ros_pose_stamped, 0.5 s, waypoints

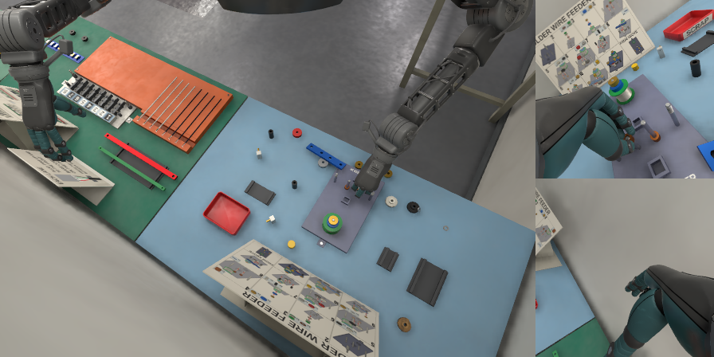R 405 -466 411, 0 0 -100, 100 0 0, 96, tips 15 -12 123, 21 106 124, 4 106 125, -13 107 122. L 380 238 63, 1 -4 -100, -87 49 -2, 6, tips 14 -35 124, 24 -55 126, 6 -56 125, -10 -42 56. Base. Camera 751 64 974, -40 -12 -91, -6 99 -10
right_pose: {position: {x: 0.4050, y: -0.4665, z: 0.4110}, orientation: {x: 0.707, y: 0.707, z: 0.000, w: 0.000}}
right_gripper: {position: 0.0960}
right_thumb: {thumb_x: 0.0149, thumb_y: -0.0120, thumb_z: 0.1231}
right_index: {index_x: 0.0211, index_y: 0.1056, index_z: 0.1242}
right_middle: {middle_x: 0.0039, middle_y: 0.1063, middle_z: 0.1253}
right_ring: {ring_x: -0.0125, ring_y: 0.1067, ring_z: 0.1216}
left_pose: {position: {x: 0.3795, y: 0.2376, z: 0.0627}, orientation: {x: 0.504, y: -0.863, z: 0.017, w: 0.006}}
left_gripper: {position: 0.0059}
left_thumb: {thumb_x: 0.0144, thumb_y: -0.0345, thumb_z: 0.1244}
left_index: {index_x: 0.0244, index_y: -0.0552, index_z: 0.1263}
left_middle: {middle_x: 0.0060, middle_y: -0.0556, middle_z: 0.1252}
left_ring: {ring_x: -0.0099, ring_y: -0.0422, ring_z: 0.0557}
base: {forward: 0.0000, left: 0.0000, turn_left: 0.000}

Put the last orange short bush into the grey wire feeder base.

left_pose: {position: {x: 0.3794, y: 0.2376, z: 0.0485}, orientation: {x: 0.504, y: -0.863, z: 0.017, w: 0.006}}
left_gripper: {position: 0.0000}
left_thumb: {thumb_x: 0.0166, thumb_y: -0.0473, thumb_z: 0.1205}
left_index: {index_x: 0.0223, index_y: -0.0473, index_z: 0.1236}
left_middle: {middle_x: 0.0057, middle_y: -0.0500, middle_z: 0.1227}
left_ring: {ring_x: -0.0099, ring_y: -0.0419, ring_z: 0.0564}
base: {forward: 0.0000, left: -0.0001, turn_left: 0.000}
